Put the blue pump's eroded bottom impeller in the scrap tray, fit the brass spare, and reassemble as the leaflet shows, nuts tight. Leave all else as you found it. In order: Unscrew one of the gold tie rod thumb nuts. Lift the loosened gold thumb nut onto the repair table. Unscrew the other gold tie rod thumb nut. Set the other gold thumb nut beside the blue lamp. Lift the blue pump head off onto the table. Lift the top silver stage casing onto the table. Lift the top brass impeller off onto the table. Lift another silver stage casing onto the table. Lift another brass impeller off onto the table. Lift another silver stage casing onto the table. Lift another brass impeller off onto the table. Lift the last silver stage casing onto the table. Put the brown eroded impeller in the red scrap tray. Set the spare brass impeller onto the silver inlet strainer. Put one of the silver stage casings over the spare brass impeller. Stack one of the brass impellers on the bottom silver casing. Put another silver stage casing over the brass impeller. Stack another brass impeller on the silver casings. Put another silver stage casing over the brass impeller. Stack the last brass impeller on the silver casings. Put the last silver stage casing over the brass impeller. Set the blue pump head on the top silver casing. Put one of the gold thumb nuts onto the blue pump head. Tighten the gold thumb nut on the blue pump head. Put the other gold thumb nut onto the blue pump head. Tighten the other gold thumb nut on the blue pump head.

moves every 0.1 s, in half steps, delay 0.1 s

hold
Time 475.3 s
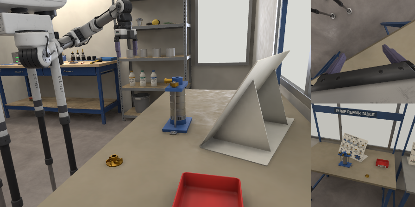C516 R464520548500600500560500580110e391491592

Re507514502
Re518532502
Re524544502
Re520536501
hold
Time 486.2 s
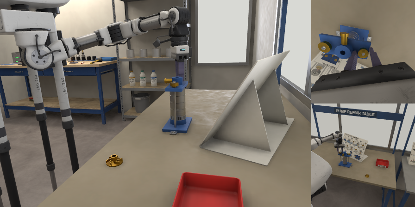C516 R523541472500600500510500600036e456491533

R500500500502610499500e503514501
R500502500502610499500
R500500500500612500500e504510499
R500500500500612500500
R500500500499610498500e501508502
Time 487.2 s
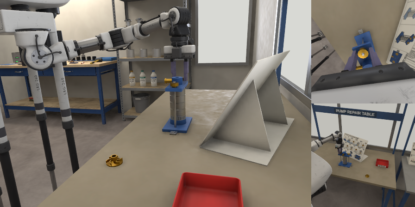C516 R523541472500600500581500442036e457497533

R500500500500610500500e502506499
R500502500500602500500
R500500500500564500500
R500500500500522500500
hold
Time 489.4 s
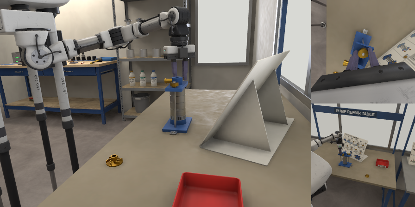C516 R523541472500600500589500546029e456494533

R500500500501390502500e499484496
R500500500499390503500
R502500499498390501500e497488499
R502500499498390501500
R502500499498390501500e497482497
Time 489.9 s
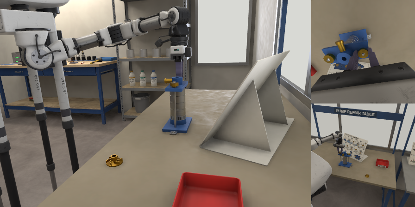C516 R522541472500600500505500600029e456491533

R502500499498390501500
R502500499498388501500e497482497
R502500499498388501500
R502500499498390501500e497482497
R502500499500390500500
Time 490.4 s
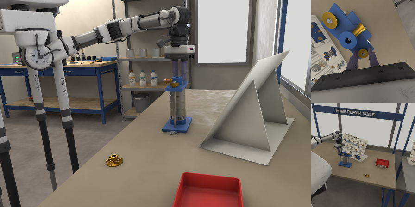C516 R523541472500600500416500554029e455486532

R502500499500390500500e494480496
R500500500500390500500
R500500500500390500500e495476493
R499500498500396500500
R499500498500436500500
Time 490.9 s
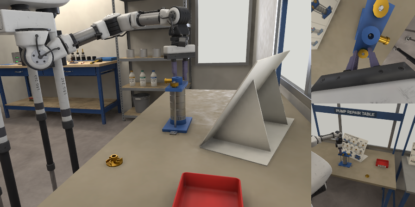C516 R523541472500600500410500456029e454481531

R499500498500478500500
hold
hold
R500500500500500500510
R499500498500500500507
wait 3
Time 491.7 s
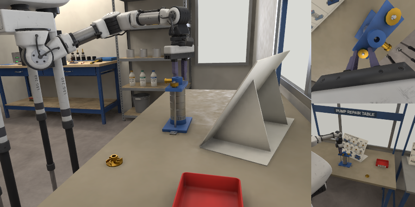C516 R523541472500600500415500447033e453480531

hold
R501500502500508500500
R501500502500548500500
R501500502500588500500e504516505
R500500500500606500500
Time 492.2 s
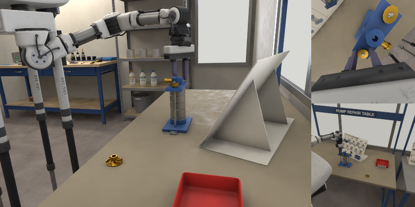C516 R522541472500600500405500470036e454482531

R500500500500610500500e504518505
R500500500500610500500
R500500500500610500500e503518503
R500500500500610500500
R500500500502610499500e503518503
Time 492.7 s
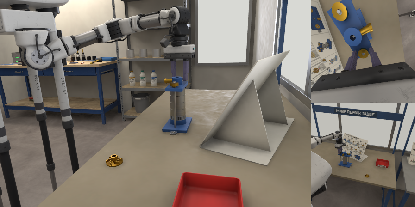C516 R522541472500600500426500567036e455488532

R500500500499610498500e503512503
R500500500500610500500
R500500500500610500500e503514501
R500502500500610500500
R501500502501610497500e503512501
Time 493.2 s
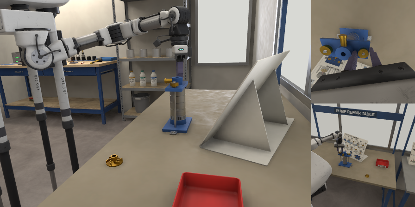C516 R523541472500600500520500598036e456492533

R500500500501610497500
R500500500500610500500e504510499
R500500500500612500500
R500500500500612500500e504512499
R500502500500610500500
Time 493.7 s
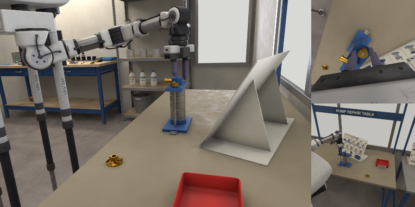C516 R523541472500600500595500531036e457496533

R500500500501610497500e504508499
R500500500501610497500
R500500500500610500500e500504500
R500502500500610500500
R500500500499610498500e501508502
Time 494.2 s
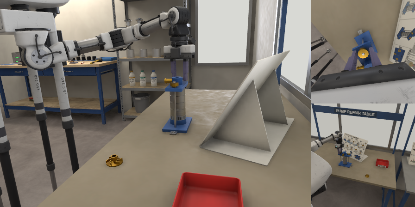C516 R523541472500600500575500433036e457498533

R500500500500602500500
R500498500500564500500
hold
hold
R501500502500500500483
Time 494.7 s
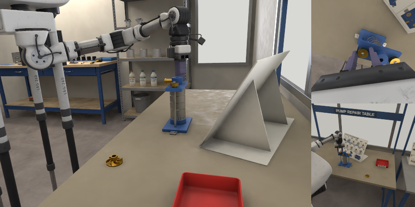C516 R523541472500600500524500403036e458499533

hold
hold
hold
hold
hold
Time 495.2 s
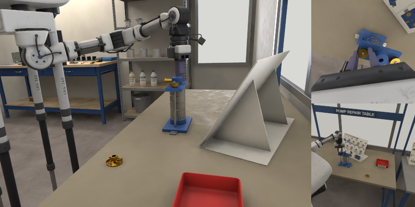C516 R523541472500600500524500403029e458500533

R500500500500492500500
R500500500500454500500e498490501
R500500500500412500500
R500500500500392500500e498490501
R500500500500390500500
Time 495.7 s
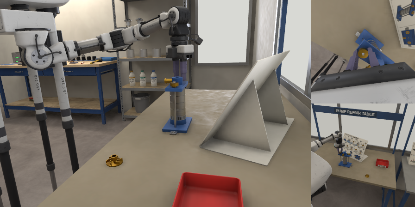C516 R523541472500600500571500430029e457498533

R500500500501390502500e499492498
R500500500501390502500e497486499
R500500500500390500500
R500500500500390500500e499488498
R500500500498390501500
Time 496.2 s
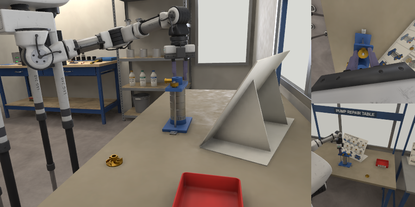C516 R523541472500600500596500526029e457495533

R502500499498390501500e497486499
R502500499499390503500
R502500499499388503500e499486496
R502500499501388502500
R502500499500390500500e497488499
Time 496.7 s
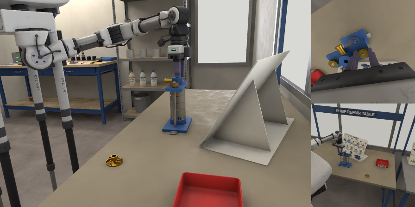C516 R522541472500600500525500597029e456492533

R502500499500390500500e496484500
R502500499500390500500
R502500499498390501500e496486500
R502500499498390501500
R502500499500390500500e495482498
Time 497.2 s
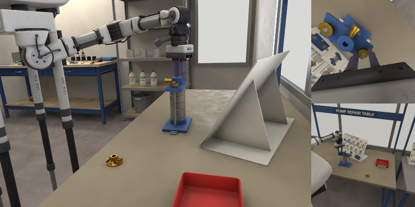C516 R522540472500600500429500571029e455488532

R502500499500388500500
R502500499500388500500e494478496
R500500500500390500500
R500500500500390500500e495476493
R500500500500398500500
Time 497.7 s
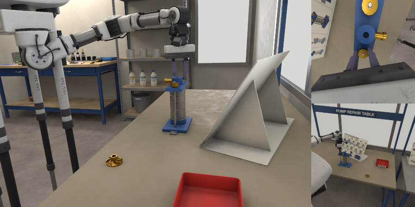C516 R523540472500600500403500474029e454482531

R500500500500436500500
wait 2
R499500498500500500500
hold
R500500500500500500510
R500500500500500500507
hold
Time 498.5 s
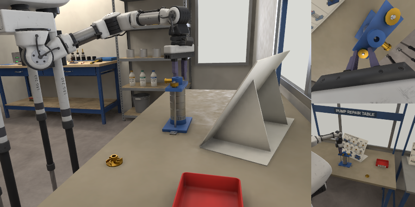C516 R523540472500600500415500448029e454481531

hold
hold
hold
R500500500500508500500
R500500500500546500500e503506501
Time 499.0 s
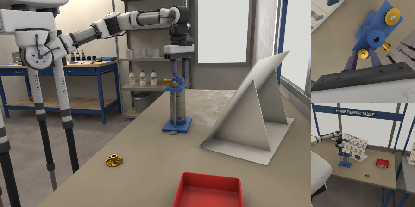C516 R523540472500600500414500448036e454481531

R500500500500588500500
R500500500500606500500e504518505
R500502500500610500500
R500500500500610500500e505518502
R501500502500610500500
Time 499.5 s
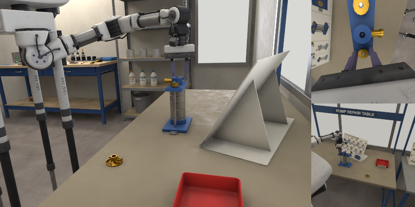C516 R522540472500600500405500531036e455486532

R500500500502610499500e503516503
R500502500499610498500
R500500500500610500500e503514501
R501500502502610499500
R500500500502610499500e503514501
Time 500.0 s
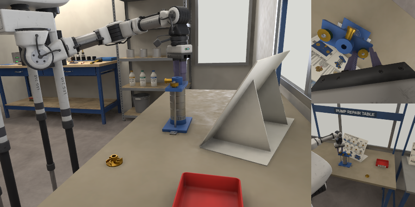C516 R523540472500600500479500598036e456491533

R500500500500610500500
R500500500500610500500e503512501
R499502498500610500500
R500500500499610498500e504506499
R500500500499610498500
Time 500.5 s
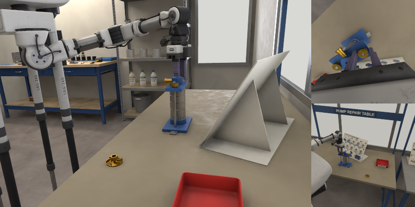C516 R523540472500600500574500567036e457494533

R500500500502610499500e502510499
R500500500502612499500
R500500500500612500500e502508499
R500500500500610500500
R500500500499610498500e501508502
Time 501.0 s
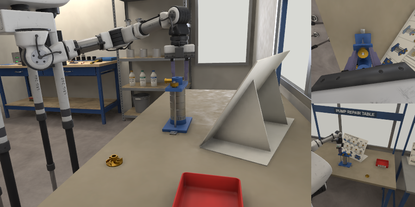C516 R523540472500600500595500469036e457497533

R500500500499610498500
R501500502500610500500e502506499
R500500500500602500500
R500500500500564500500
hold
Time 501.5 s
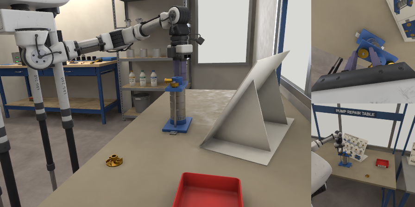C516 R523540472500600500528500404036e458499533

hold
R500500500500500500483
hold
hold
hold
hold
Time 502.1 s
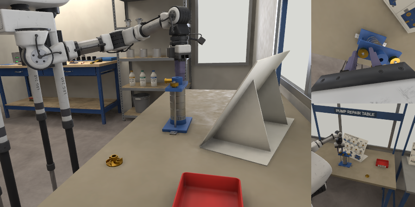C516 R523540472500600500524500403029e458499533

hold
R500500500500492500500
R500500500500454500500e498492501
R500500500500412500500
R500500500500392500500e498490501
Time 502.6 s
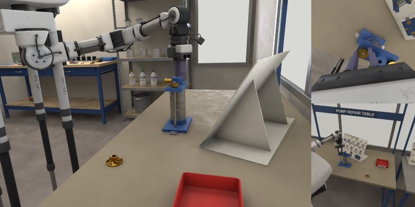C516 R523540472500600500555500417028e458499533

R500500500500390500500
R500500500500390500500e498490501
R500500500501390502500
R500500500501390502500e497488499
R500500500500390500500
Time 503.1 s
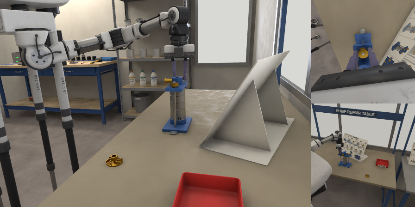C516 R523540472500600500600500506028e457496533

R500500500500390500500e499488498
R500500500499390503500
R500500500498388501500e499486498
R500500500498388501500
R500500500501390502500e497484497
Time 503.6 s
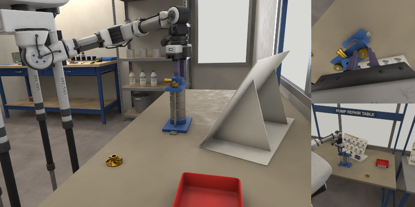C516 R523540472501600500545500589028e456493533

R500500500499390503500
R500500500498390501500e497486499
R502500499500390500500
R502500499500390500500e497482497
R502500499498390501500
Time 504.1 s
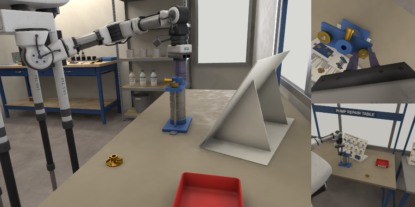C516 R523540472500600500445500584028e455489533

R500500500498390501500e495480498
R500500500500388500500
R500500500500388500500e496480495
R500500500500390500500
R500500500500390500500e496478495
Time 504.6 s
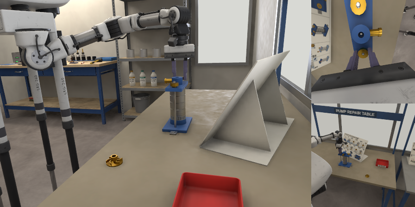C516 R523540472500600500400500494028e454484532

R499500498500398500500
R499500498500436500500
hold
hold
hold
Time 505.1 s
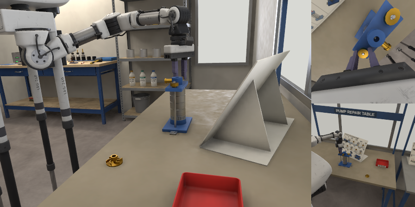C516 R523540472500600500415500448028e454481531

R500500500500500500510
R500500500500500500508
hold
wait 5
R500500500500524500500
R500500500500568500500e503510501
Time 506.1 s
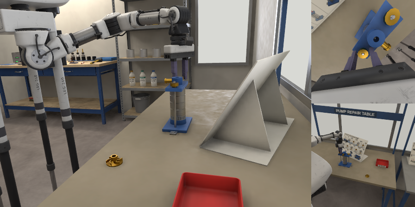C516 R522540472500600500411500454036e454482531

R500500500500600500500
R500500500500610500500e505516502
R501500502500610500500
R500500500500610500500
R500500500500610500500e505518502
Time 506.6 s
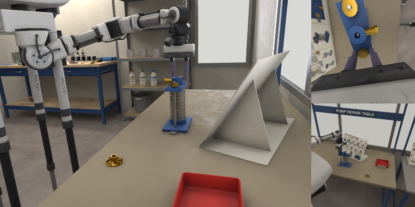C516 R522540472500600500413500550036e455487532

R502500499499610498500
R500500500501610497500e504512500
R500502500502610499500
R500500500500610500500e504516500
R500500500500610500500
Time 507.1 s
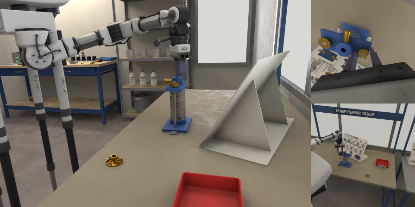C516 R523540472500600500500500600036e456491533

R501500502502610499500e501512502
R500502500500610500500
R500500500500610500500e502506499
R500500500499612498500
R500500500499612498500
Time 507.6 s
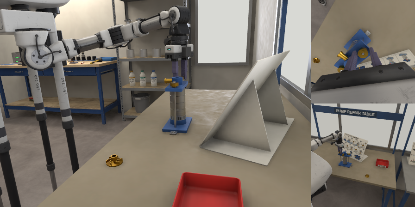C516 R523540472500600500587500550036e457495533

R500500500502610499500e502510499
R500500500502610499500
R500500500500610500500e502508499
R500500500499610498500
R500500500499610498500e501508502
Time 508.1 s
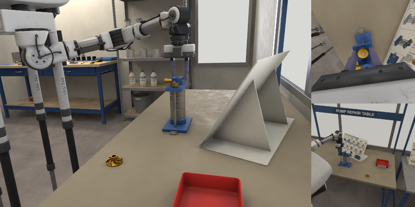C516 R523540472500600500587500450036e457498533

R500500500500610500500
R500500500500610500500e500504500
R500502500500610500500
R501500502501610497500e502504499
R500500500499586498500
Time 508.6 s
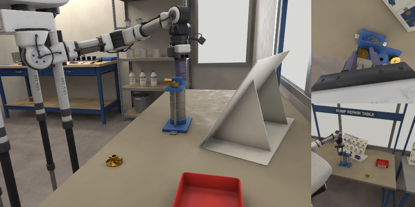C516 R523540472500600500501500400036e458500533

R500500500500540500500
R500500500500510500500
hold
R500500500500500500483
R500500500
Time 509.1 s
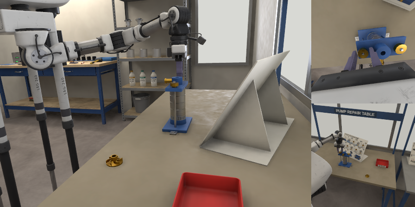C516 R523540472500600500482500402036e458500533

hold
hold
hold
hold
R500500500500476500500
R500500500500434500500e498492501
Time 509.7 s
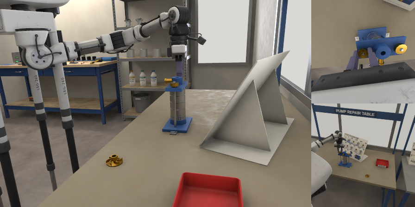C516 R523540472500600500489500401028e458500533

R500498500500406500500
R500498500500396500500e498490501
R500498500500396500500
R500498500498396501500e498490501
R500498500498396501500
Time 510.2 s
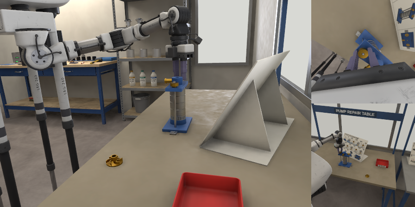C516 R523540472500600500574500433028e457498533

R500498500500396500500e498490501
R500498500500396500500
R500498500500396500500e499488498
R499496498501396502500
R499496498498396501500e497484499
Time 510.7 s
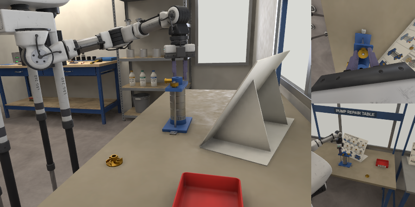C516 R523540472500600500597500525028e457496533

R500496500498396501500
R502496499498396501500
R502496499498396501500e497486499
R502496499498396501500
R502496499498396501500e499482496
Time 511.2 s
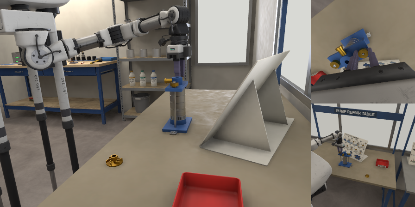C516 R522540472500600500533500594028e456492533

R502496499498396501500
R502496499500396500500
R502494499500396500500e497484497
R502494499498396501500
R502494499500396500500e493480498
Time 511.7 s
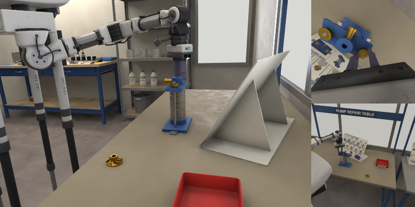C516 R522540472500600500440500580028e455489533

R502494499500396500500
R502494499500396500500e494478496
R500494500500396500500
R500494500500396500500e494476496
R500494500500420500500
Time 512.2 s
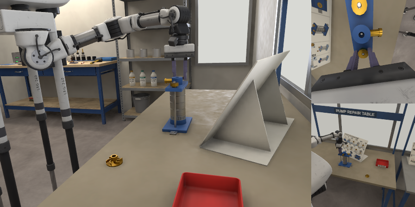C516 R523539472500600500400500494028e454483532

R500498500500462500500
R500500500500490500500
hold
R500500500
R500488500500502500500
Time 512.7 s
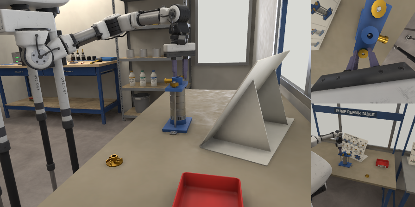C516 R523539472500600500403500477028e454482531

R500470500
R495452491500520500500
R485442476500550500500e499480485
R474452452500570500500e503482480
R460478427500578500500e509494478
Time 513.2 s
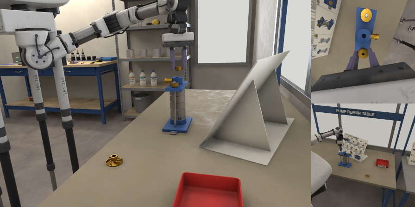C516 R519527466500600500400500509028e454478528

R450498412500580500500e517506472
R448506406500582500500e522512466
R449512408500584500500e523514464
R450516412500586500500e522516462
R452520415500586500500e523522459
